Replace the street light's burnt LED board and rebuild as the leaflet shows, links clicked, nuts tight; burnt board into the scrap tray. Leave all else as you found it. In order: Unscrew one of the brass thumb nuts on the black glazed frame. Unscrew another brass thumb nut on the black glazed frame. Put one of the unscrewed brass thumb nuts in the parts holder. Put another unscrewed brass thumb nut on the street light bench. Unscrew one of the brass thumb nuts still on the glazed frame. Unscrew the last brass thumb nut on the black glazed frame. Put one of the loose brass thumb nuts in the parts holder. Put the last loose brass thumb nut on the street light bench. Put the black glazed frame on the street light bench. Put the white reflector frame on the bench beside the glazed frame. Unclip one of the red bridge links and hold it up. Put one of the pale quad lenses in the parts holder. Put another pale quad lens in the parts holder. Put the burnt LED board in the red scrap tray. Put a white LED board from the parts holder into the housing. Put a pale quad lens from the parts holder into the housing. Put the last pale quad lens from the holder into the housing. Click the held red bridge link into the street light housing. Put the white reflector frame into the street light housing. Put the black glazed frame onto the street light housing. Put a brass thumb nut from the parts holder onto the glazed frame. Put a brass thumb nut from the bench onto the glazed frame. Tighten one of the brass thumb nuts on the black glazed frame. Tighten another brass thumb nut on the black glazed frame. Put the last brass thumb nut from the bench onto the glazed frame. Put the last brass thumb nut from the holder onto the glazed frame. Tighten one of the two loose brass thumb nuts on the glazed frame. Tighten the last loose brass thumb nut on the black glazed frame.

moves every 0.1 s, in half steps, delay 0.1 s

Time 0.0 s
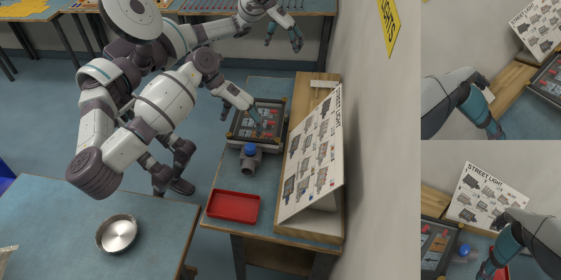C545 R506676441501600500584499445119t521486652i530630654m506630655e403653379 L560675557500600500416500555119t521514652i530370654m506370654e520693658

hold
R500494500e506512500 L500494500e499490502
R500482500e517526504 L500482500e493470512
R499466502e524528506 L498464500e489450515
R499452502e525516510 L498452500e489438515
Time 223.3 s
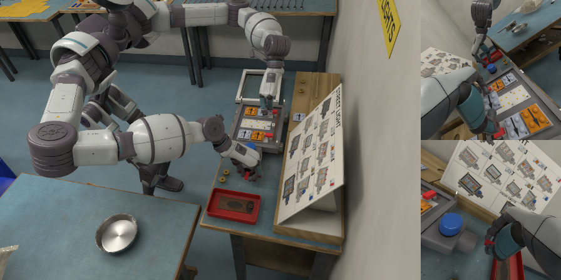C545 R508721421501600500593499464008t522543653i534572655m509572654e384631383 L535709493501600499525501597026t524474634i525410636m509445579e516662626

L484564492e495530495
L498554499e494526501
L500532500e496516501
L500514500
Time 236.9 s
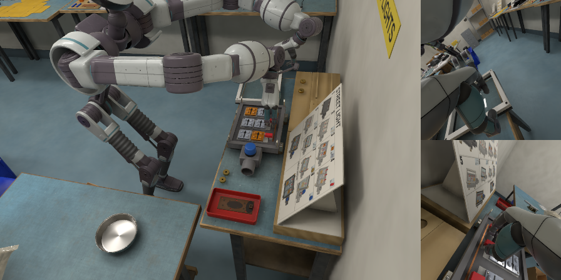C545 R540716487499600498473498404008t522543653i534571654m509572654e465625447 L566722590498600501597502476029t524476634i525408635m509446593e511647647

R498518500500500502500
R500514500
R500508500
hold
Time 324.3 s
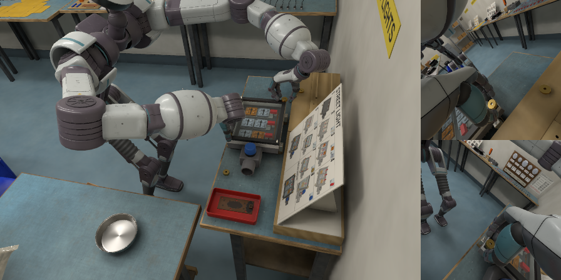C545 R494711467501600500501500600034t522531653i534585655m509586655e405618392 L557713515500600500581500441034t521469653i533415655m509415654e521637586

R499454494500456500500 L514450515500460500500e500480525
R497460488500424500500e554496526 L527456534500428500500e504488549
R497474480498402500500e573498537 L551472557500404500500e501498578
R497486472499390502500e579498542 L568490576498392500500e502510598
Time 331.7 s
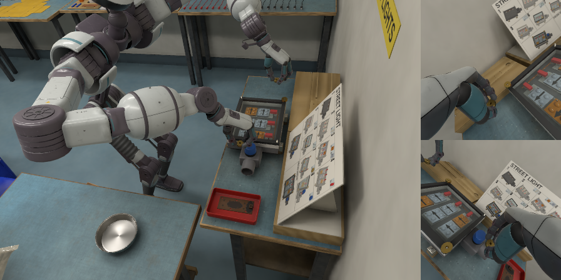C545 R506701443500600500600500497016t522538653i534574654m509573655e383618385 L549703536499600499409500541014t521461652i534428655m508425654e502619658

R589500527500486498500 L400500478502420500500e542474405
R594500530500486498500t501517495i498492498m499491496 L395502475502416501500e549476381
R596500530500486498500t501519494i498491497m499490495 L393504475505412503500e550478360
R594506528500486498500t501520494i498490497m499489495 L395506477505408503500e545486349
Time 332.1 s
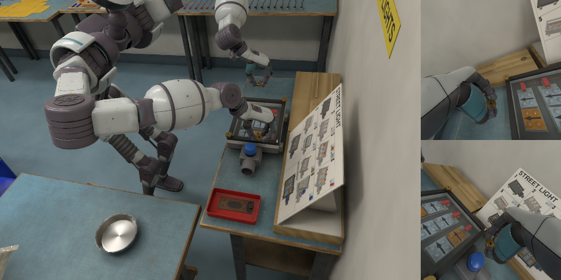C545 R525701449500600500600500507015t521538653i534574655m509573655e401615391 L528702531500600497401500483014t521461652i534428655m508425654e509614642

R580510523501486498500 L406508478505412503500e536498355
R551518516501490498500 L432518484505434503500e522492389
R524524506 L463526491505460503500e509486419
R505528503500498498500 L483530498505482503500e505494453
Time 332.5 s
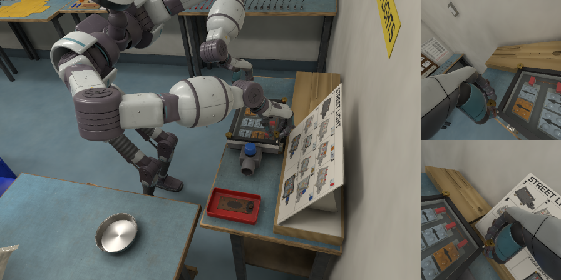C545 R540704453500600500599500515015t521538653i534574655m508573655e416617398 L512705528501600498424499435014t521461652i534428655m508425654e516612616

R500518502t501517495i499492497m500491496 L494522500503494503500e503502479
R500512500t501513496i499494497m500493497 L498514500
Ri499494498
hold
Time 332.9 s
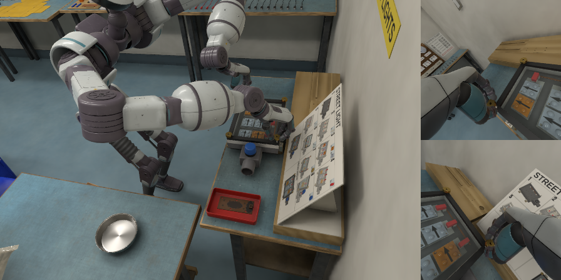C545 R540707454500600500599500516015t521538653i534574654m509573655e417619398 L511709528500600499428499431014t521461652i534428655m508425654e517612610

hold
hold
R500504500 L500504500
R500510500 L502508500
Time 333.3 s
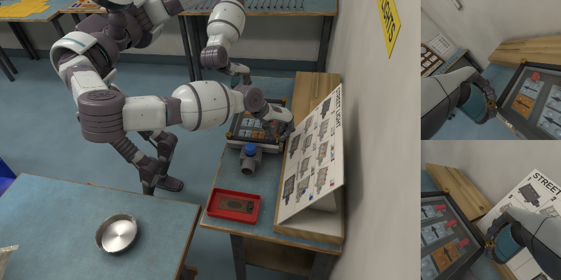C545 R540707453501600500599499516016t522538653i534574654m509573655e417619398 L511709528500600499428499431014t521461652i534428655m508425654e517612610

R502516500 L502510500
R502514500 L500510500
R500508500 L500508500
L500508500
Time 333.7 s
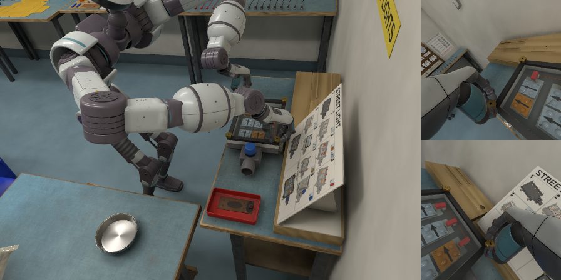C545 R540710453500600500599500516016t522538653i534574655m509573655e418620398 L511711528499600499428499431014t521461652i534428654m508425654e517613610

Rt500514496i498493498m500492497
Rt500513497m500493497
Lt503482495i497512496
hold
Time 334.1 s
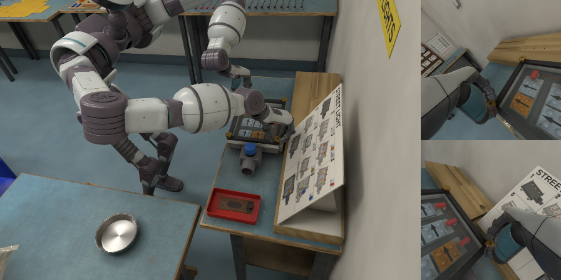C545 R540710453501600500599499516016t522538653i534574655m509574655e418621398 L511712528500600499428499431014t521461652i534428655m508425654e517614609

hold
R500502500500502500500 L500502500
R498504500500508500500 L498504500500508500500
R499504502500530500500e501528496 L498504500500540500500e494488526
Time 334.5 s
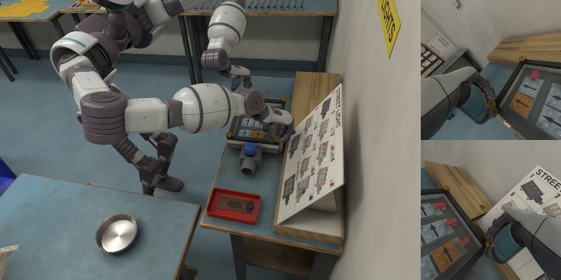C545 R541710454501600500599499514016t522538653i534575655m509574655e418621398 L511712528500600499427499431014t522462653i534428655m508426654e517614609

R498502500500552500500t501514496m500492497e507540496 L498502500500574500500
R498502500500570500500t501517495i499492497m499491496 L498502500500592500500
R500502502500582500500t502518494i499490496m499489495 L498502500498596500500e476490601
R500502502498590500500t501519494 L499502502498600500500
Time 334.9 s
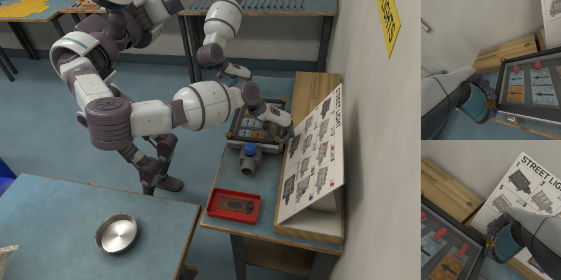C545 R540710453501600501597500475015t521538653i534574655m509574655e420626398 L511713528499600501403500477014t522462653i534428655m508426653e515612619

R500502500498596500500t502519494e570494551 L499500502498608500500e458508628
R500502500499598502500 L499502502498610500500e452510629
R500502500497596503500 L499502502496604501500
R500502500497590503500 L499502502497596503500e454504590
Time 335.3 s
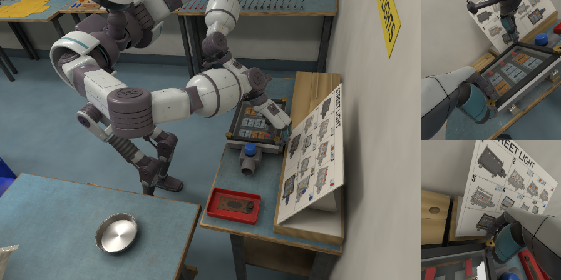C545 R540711454501600502559501419015t521539653i535574654m509573654e432625406 L510713528500600501414499551014t522461653i534427655m508426653e508611642

R500500500497584503500 L499502502497584503500t501481494m501508497e463486557
R500502500499582502500 L499502502499574502500
R500502500499576502500e553510557 L499502502499564502500e482458509
R500502500499566502500e547486556 L498502500497552503500
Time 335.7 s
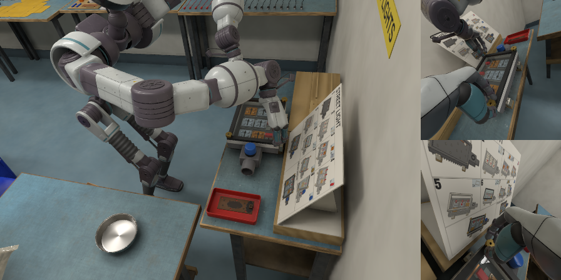C545 R540711454501600501502501400015t521538653i535573654m509573654e445629418 L510712528500600501457499590014t521461653i534427655m509425654e501608655

R500500500497560503500e544462561 L498502500499542502500
R500500500499558502500e539464556 L498502500500538500500
R500500498499558502500e532486548 L500502500500536500500e503502495
R500500498498558500500e530492544 L500502500500536502500e508552525
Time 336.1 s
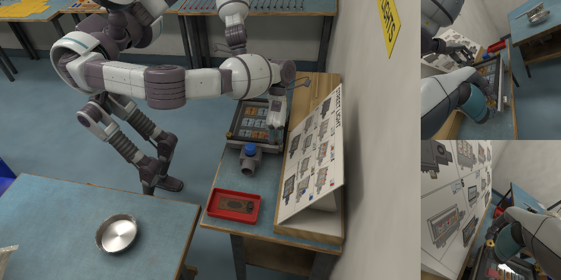C545 R540711454501600501464501407015t521538653i535573654m509573654e454624429 L510712528500600500483500599014t521461653i534428655m509425654e500598651

R500500500498558500500 L500502502499538502500t502484495i498510496m499507497e511582534
R500500500500560500500t502520494m500491497e522516530 L500502502499542502500t503481494i498512496m499508497e512590532
R500500498500566502500 L500502502500548502500m499509497e515588519
R500500498500570502500 L500502502500552502500i497512496
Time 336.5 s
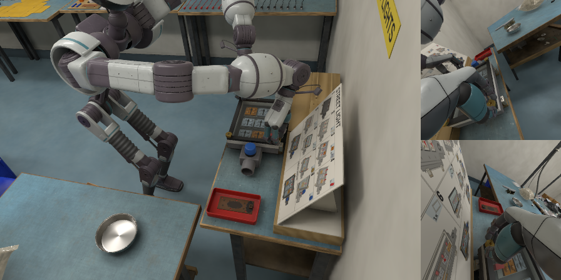C545 R540711454501600500428501430015t521538653i535573654m509573654e459624436 L510713528500600499511501599014t521461652i534428655m509425654e502612656

R501502498500572502500 L500502502500560502500
R500502498500576500500 L500502500500574500500e530538462
R500502498500580500500 L500502500502584500500
R500502498502588500500 L500502500502596501500e544524419
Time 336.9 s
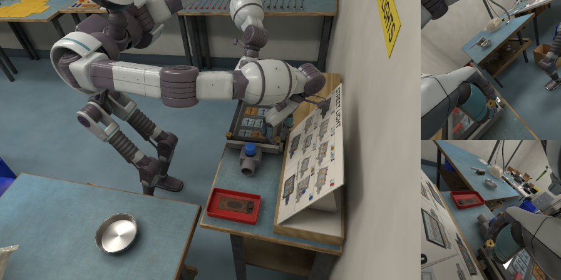C545 R540711454500600500401500483015t521538653i535573654m509573655e462632440 L511713528501600499559501581014t521461652i534427655m508425654e506624653

R500502498502596500500 L500502500502606501500
R499502496502602500500 L502502500502612500500e545508390
R499502496502604500500 L502502500504614499500
R499502496502604500500e449504426 L502502500506614499500e533492385
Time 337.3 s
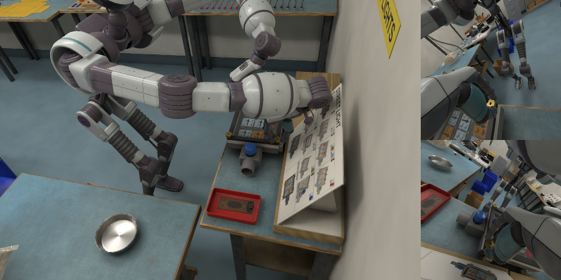C545 R540711454500600500414500551015t521538653i535573654m509573655e460637435 L511713528500600498598500517014t522461652i534428655m508426654e514628636

R500502498502602500500 L501502498506614499500e524476389
R498502499501602498500t503520494e421502404 L500502498503614497500e514468398
R497502497501600498500 L500502498503610497500
R497500497503570497500 L500502498503576497500
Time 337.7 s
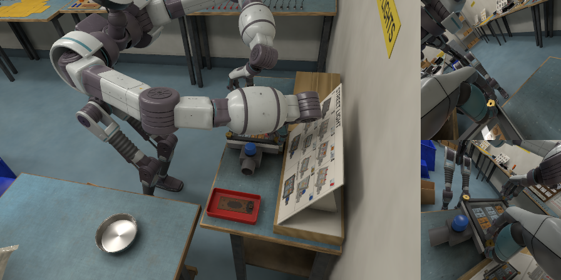C545 R540711454500600499462501593015t521538653i535573654m509573655e448637420 L511713528499600498585500448014t522462653i534428655m508426654e519625615

R498500499503530497500 L500502500503532497500e501488471
Lt499481494m500507497
hold
Rt504517495i498492498m499491496 Lt500483495i498510496m500506497
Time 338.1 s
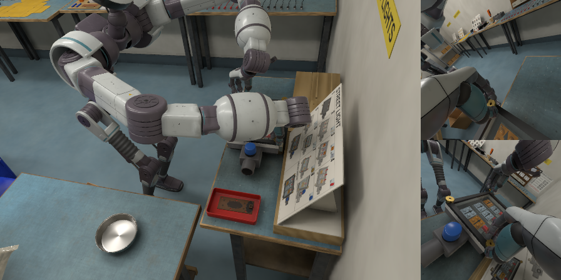C545 R540711454500600500493500600015t521538653i535573654m509573655e440637411 L511713528500600499563500422014t522462653i534428655m508427654e519623608

R498502499t501507498i499497499m500496498 Lt500493499i499504499m500503499
R498502499500498500500t500499500i500500499m501500500 Lt501500500i500499500m500501500
R498502499500496500500i500501500m500501500 L498502499500498500500t501501500m500499500
R498502499500494500500t500499500m500501500 L500502498500494500500i500499500
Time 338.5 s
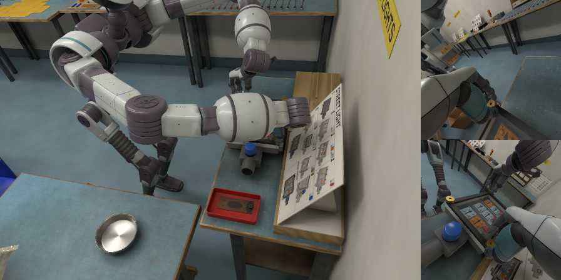C545 R540711454500600501493499600017t521537653i535574654m509574655e439637411 L511713528500600500563500423017t522464653i534427655m508426654e519623608

R498502499500468498500i500501500m500501500 L500502500500462498500t500500499i500499500m500498500
R498502499500432498500t500498500i500502500m500502500 L500500500501422498500t500501500i500498500m500497500e496510549
R500502500498412500500t500494500i500507500m500506499 L502500501500398500500t499506500i499494499m500492500e491508570
R502502501498408500500t500491500i500510500m500512498 L503500503498390500500t499510500i500487499m500490500e485508588
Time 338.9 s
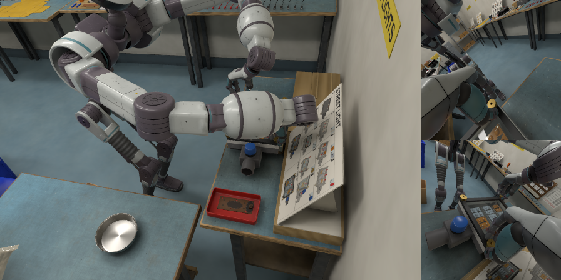C545 R540711453501600501462499592021t521536653i535576654m509578655e445639416 L511713528501600501587499451022t522466653i534424655m508423654e519625612

R502500501498406500500t501492500i499510500m500514498 L500498502498390500500t499511500i499486499m501490500e479506598
R500498500496406501500i499507500m500508499 L499498502498392500500t500505500i500492500
R500498500496406501500t501499501m500502501 L500498502496392501500t500500501e465498608
R500500502496408501500m500498501 L500498502496390501500t500497500
